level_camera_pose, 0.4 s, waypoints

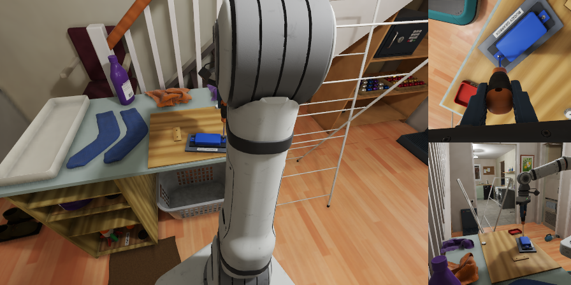R 37 374 557, 1 100 0, -76 1 65, 27. Camera 567, 0 70 71, 100 0 0
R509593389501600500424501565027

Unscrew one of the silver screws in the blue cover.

R509594389501600499401501483017
